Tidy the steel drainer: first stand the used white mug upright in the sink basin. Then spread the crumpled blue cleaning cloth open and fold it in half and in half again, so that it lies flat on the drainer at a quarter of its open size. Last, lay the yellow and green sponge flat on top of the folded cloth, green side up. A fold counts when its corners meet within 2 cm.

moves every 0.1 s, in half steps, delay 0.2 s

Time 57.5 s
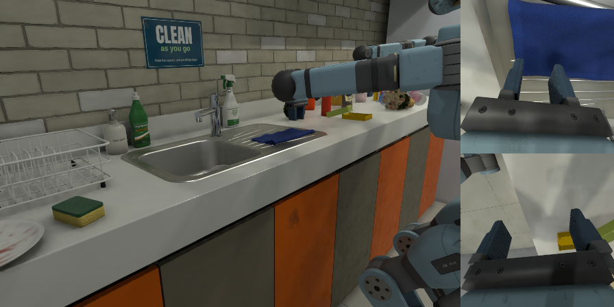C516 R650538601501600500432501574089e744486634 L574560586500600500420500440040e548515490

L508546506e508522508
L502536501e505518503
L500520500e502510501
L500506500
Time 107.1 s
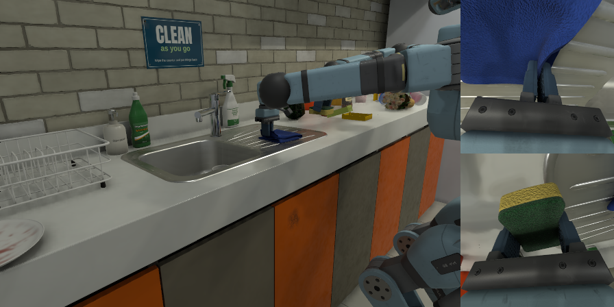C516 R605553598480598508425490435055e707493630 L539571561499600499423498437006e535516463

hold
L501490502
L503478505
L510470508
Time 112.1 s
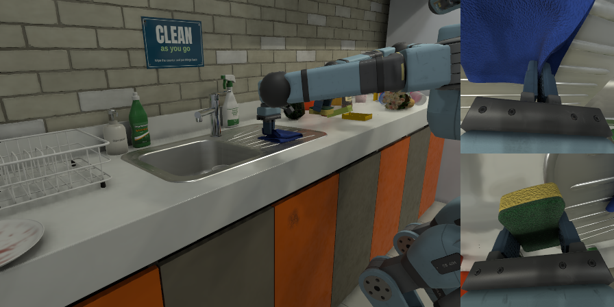C516 R605553598480598508425490435055e707492629 L540570563498600498422497437005e536516464

L500500500500500500536
hold
hold
L502496499500500500505
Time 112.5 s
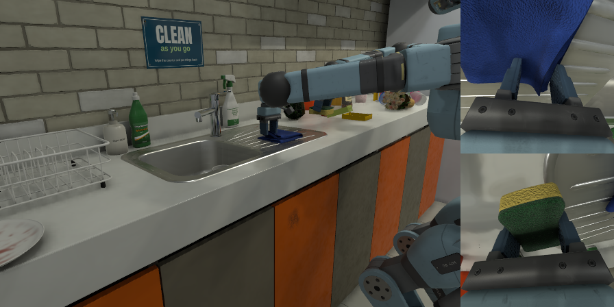C516 R605553598480598508425490435055e706492629 L540570563498600498422497437045e536516464

L499484498
L497470497500500500505
L493462487
L484462477
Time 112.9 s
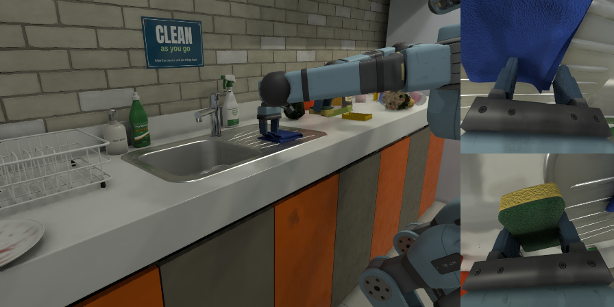C516 R605553598480598508425490435055e706492629 L540568563498600498422497438055e536515464

L472472458e487482458
L465486445500502500500e485486444
L467498446503508497500e487494441
L478504456508518492506e491508440
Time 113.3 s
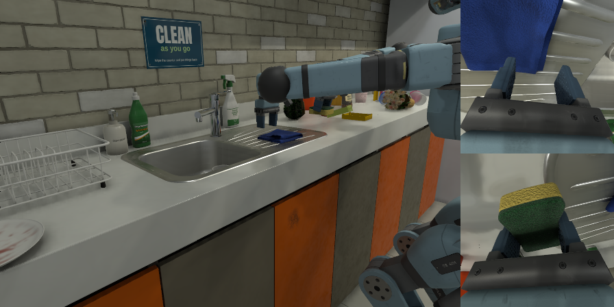C516 R605553598480598508425490435055e706493629 L538561559497600498422497438060e534512458

L484508461512524489500e493514442
L484512461513526488509e495510439
L483516459513528488500
L484514461514528490500
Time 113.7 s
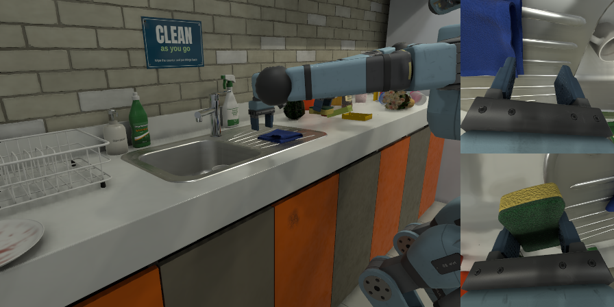C516 R605553598480598508425490435055e707492629 L532561547503600504415504447066e531512445

L487512466512524491500
L490510471508518492500
L494504485505510495500
hold
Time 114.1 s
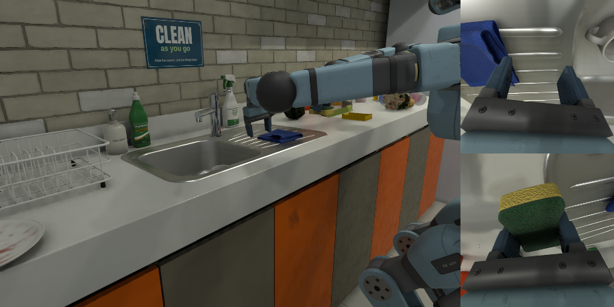C516 R605553598480598508425490435055e707493629 L528564539512598513407516467069e531515433

L500500500
hold
L502500501498498501500
L507500511497494503500
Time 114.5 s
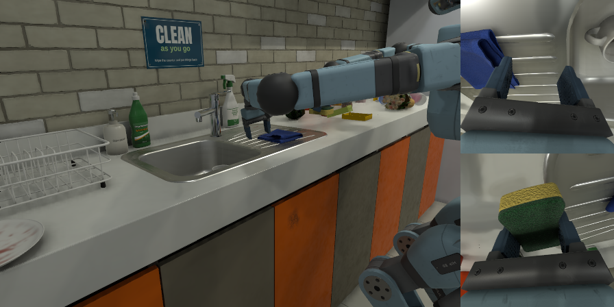C516 R605553598480598508425490435055e706493629 L527565537515598514406519471069e531516431

L514500523493488504500
L521502534489482505500
R498500501 L525502539486478508500
R485500491 L524504535487478507500
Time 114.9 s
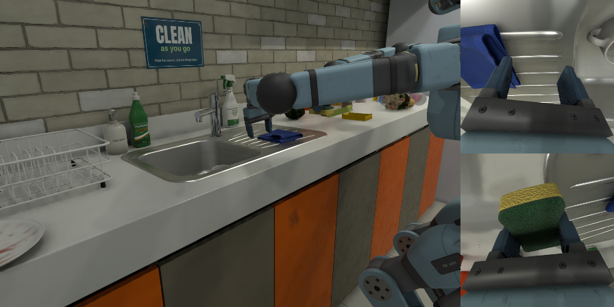C516 R605553598480598508425490435055e707493629 L530565540512599511408515464069e531516434

R468502481 L520508528489480507500
R449504470 L515520517493488504500
R432504460 L510528506
R424504454 L506528498e501504502
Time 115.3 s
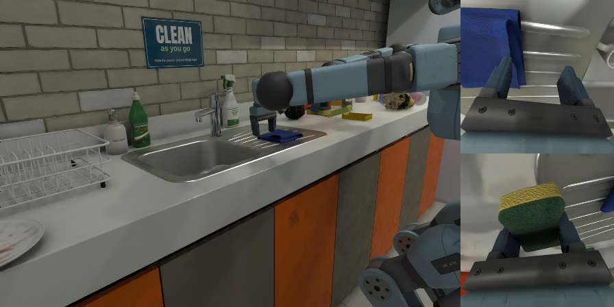C516 R600553595480598508425490435055e703493628 L535566547506600503414507449069e532515445

R421502452 L505522497
R421502452 L504512499
R421504452 L502502499
R421504452 L498484499
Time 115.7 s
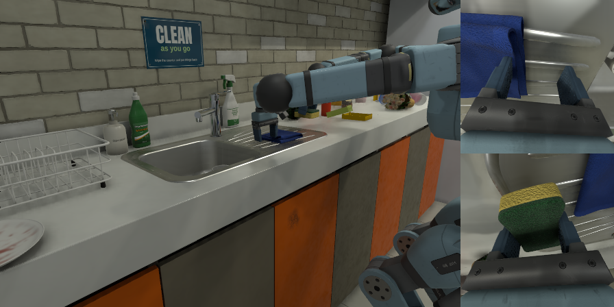C516 R583554585481598508425490435055e686494620 L536572547506600503414506449069e532517446

R422504454 L496464493
R427506457 L496446478
R432510460 L496438462
R439516466 L496444437
